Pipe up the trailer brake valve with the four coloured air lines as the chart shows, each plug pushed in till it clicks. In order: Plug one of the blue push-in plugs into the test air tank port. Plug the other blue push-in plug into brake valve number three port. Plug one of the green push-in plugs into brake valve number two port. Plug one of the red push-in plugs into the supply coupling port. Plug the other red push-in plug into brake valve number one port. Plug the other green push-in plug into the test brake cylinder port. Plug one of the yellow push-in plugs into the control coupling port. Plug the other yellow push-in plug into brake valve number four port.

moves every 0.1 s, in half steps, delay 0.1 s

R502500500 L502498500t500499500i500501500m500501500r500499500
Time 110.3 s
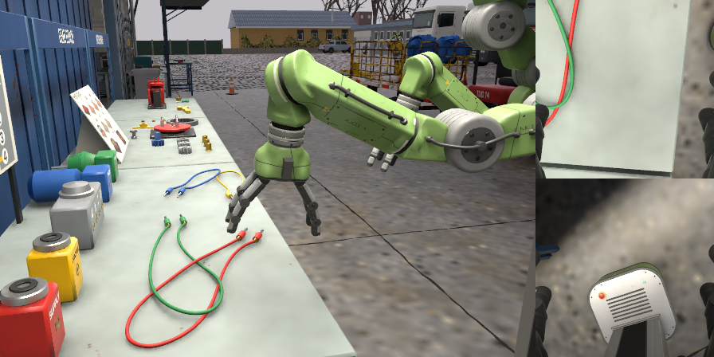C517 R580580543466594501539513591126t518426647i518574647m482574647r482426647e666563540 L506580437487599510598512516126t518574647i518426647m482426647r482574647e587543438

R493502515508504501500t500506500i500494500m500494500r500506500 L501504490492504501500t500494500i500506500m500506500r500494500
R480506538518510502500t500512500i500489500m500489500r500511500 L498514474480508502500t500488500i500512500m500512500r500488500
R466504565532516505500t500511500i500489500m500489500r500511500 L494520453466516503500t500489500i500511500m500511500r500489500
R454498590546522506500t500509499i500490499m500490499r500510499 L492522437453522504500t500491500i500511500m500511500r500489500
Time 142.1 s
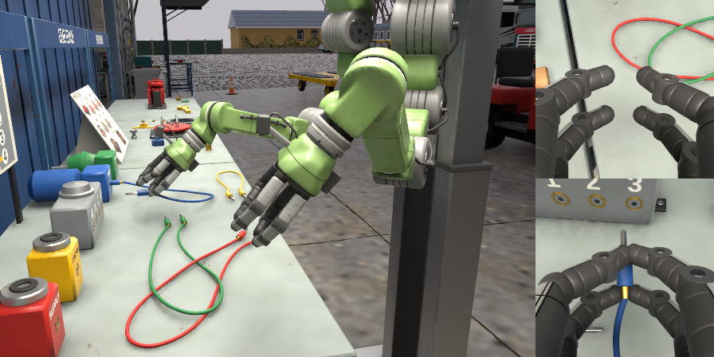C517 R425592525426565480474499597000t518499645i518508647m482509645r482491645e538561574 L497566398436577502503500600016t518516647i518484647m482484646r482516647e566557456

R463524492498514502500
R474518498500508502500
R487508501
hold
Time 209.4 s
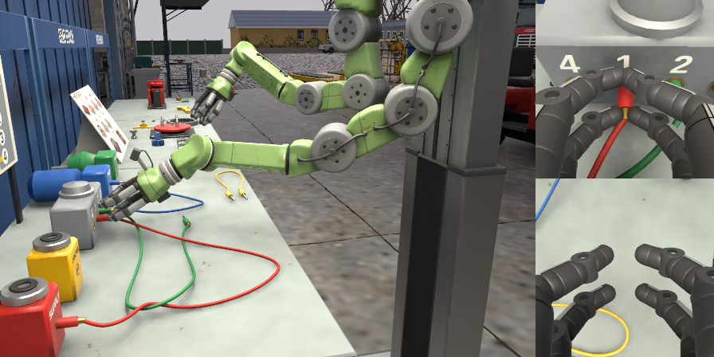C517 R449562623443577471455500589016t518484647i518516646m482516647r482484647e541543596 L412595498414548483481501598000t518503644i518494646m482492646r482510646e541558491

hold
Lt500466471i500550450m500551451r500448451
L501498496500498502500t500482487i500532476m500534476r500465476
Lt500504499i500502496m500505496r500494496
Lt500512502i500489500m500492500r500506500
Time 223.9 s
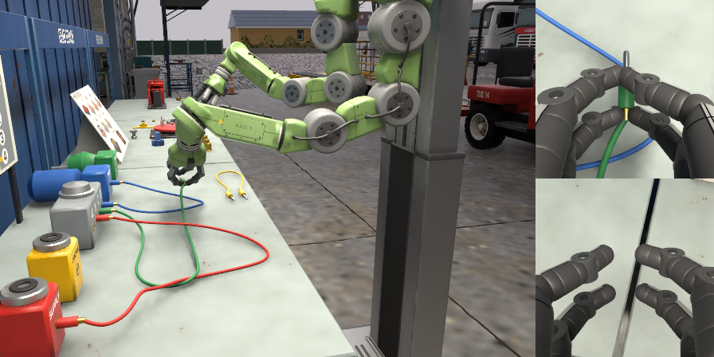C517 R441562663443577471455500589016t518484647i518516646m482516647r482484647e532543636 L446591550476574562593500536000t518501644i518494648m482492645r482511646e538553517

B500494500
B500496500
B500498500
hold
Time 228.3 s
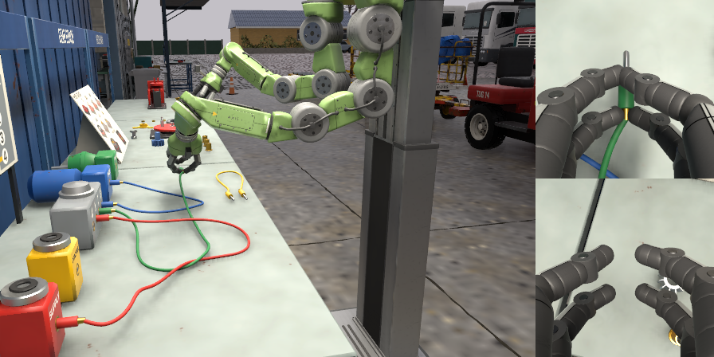C517 R434562693443577471455500589016t518484647i518516646m482516647r482484647e526543666 L440591580476574563593500536000t518501644i518494648m482492645r482511646e531553547

hold
B500498500
B500496500
B500495500
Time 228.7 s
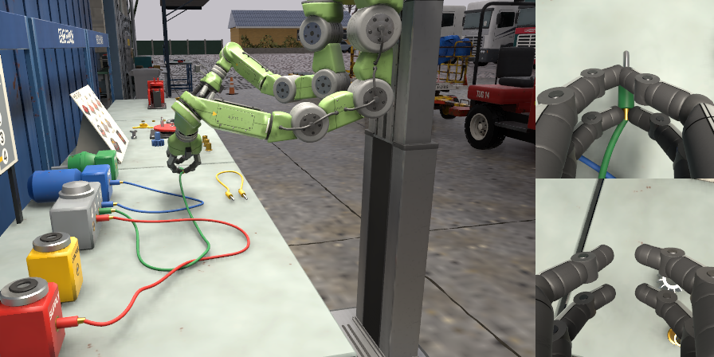C517 R434561693442577472455500589016t518484647i518516646m482516647r482484647e526543667 L440591580476574563593500536000t518501644i518494648m482492645r482511646e531553547

B500494500
B500492500
B500491500
B500491500
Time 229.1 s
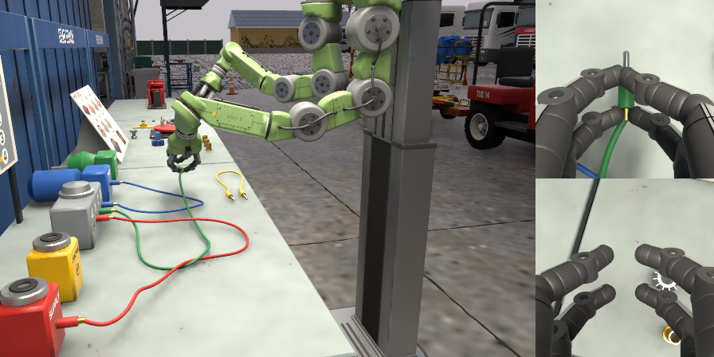C517 R434562696443577471455500590016t518484647i518516646m482516647r482484647e525543670 L439591584476574563593500536000t518501644i518494648m482492645r482511646e530553551

B500491500
B499490500
B499490500
B500490500
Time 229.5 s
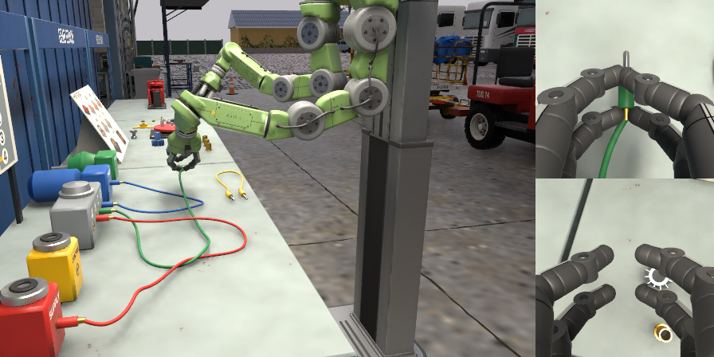C517 R433562701443577471455500589016t518484647i518516646m482516647r482484647e524543674 L438591588476574563593500536000t518501644i518494648m482492645r482511646e530553555

B500491499
B500491500
B500492500
B500494500
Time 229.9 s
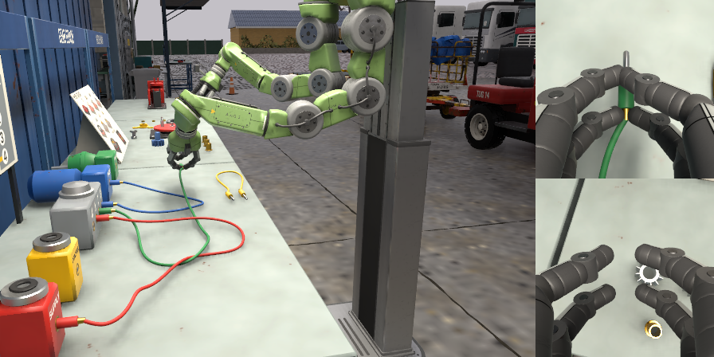C517 R432562705443577471455500590016t518484647i518516646m482516647r482484647e524543678 L437591592476574563593500536000t518501644i518494648m482492645r482511646e529553559

B500495500
B500496500
hold
hold
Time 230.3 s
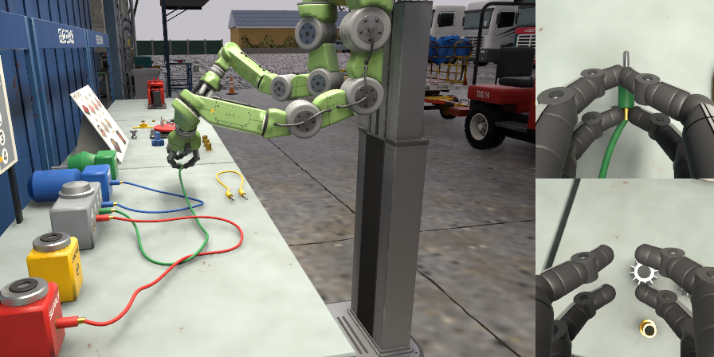C517 R432562707442577471455500590016t518484647i518516646m482516647r482484647e523543680 L437591594476574563593500536000t518501644i518494648m482492645r482511646e529553560

B500499500
B500497500
B500495500
B500494500
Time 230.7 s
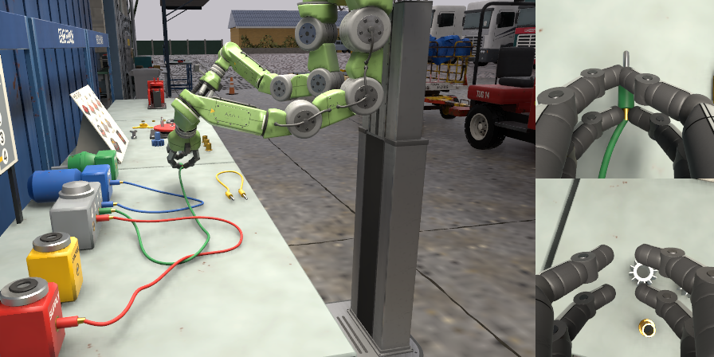C517 R432561707442577472455500590016t518484647i518516646m482516647r482484647e523543681 L437591594476574563593500536000t518501644i518494648m482492645r482511646e528553561

B500493500
B500492500
B500491500
B500491500
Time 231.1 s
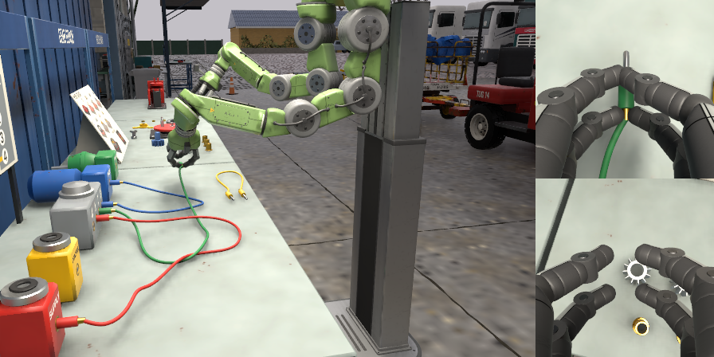C517 R431562711442577471455500590016t518484647i518516646m482516647r482484647e522543684 L436591598476574563593500536000t518501644i518494648m482492645r482511646e528553565

B500490500
B500490500
B500490500
B500490500
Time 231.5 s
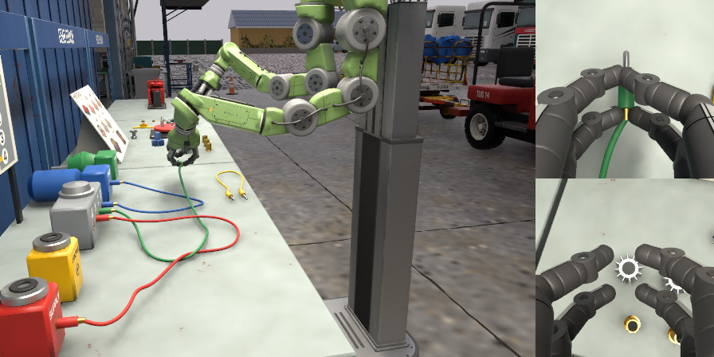C517 R430562715442577471455500590016t518484647i518516646m482516647r482484647e521543689 L435591602476574563593500536000t518501644i518494648m482492645r482511646e527553569

B500491500
B500492500
B500493500
B500494500
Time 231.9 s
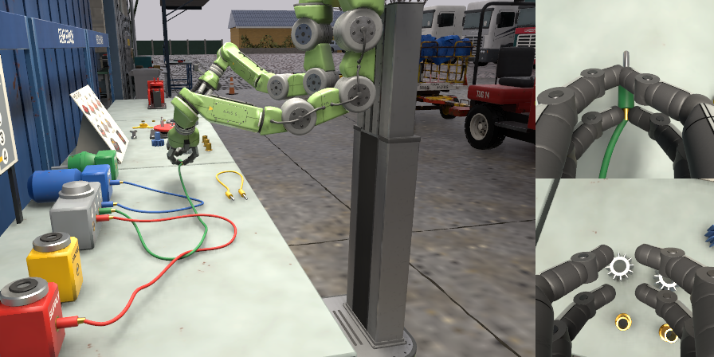C517 R429562719443577471455500590016t518484647i518516646m482516647r482484647e521543692 L434591606476574563593500536000t518501644i518494648m482492645r482511646e526553573

B500495500
B500496500
hold
hold
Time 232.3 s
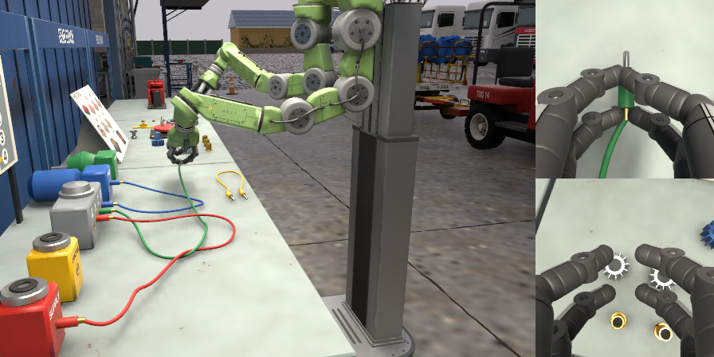C517 R429562721443577471455500590016t518484647i518516646m482516647r482484647e520543694 L434591608476574563593500536000t518501644i518494648m482492645r482511646e526553574

B500499500
B500497500
B500495500
B500494500
